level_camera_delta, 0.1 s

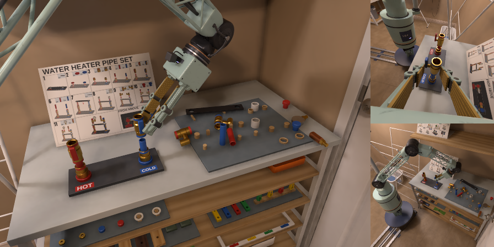R -137 452 696, -63 71 -32, -44 0 90, 53. Base. Camera 623, -2 55 83, 100 4 0

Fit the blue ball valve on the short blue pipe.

R500502500501500500488 B500500500
